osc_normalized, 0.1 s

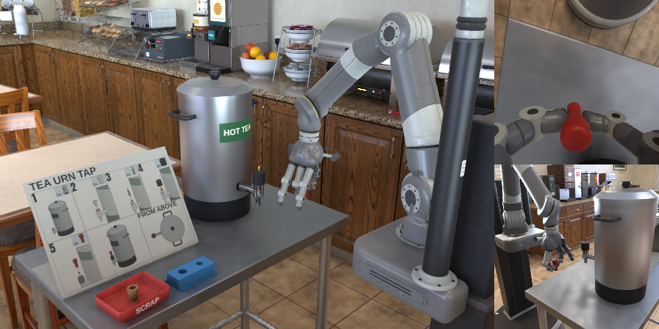R 524 -42 94, -1 5 -100, -34 94 5, 12, tips 0 -21 157, 30 106 171, 0 14 159, -30 106 171. Camera -553 1044 759, 73 -58 -35, -62 -78 0

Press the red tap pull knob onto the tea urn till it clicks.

[-0.014, 0.075, 0.130, -0.010, 0.005, -0.015, 1.00, 0.000, 0.000, 0.000, 0.000, -0.013, 0.008, 0.000, 0.000, 0.000, 0.000, -0.013, 0.008]
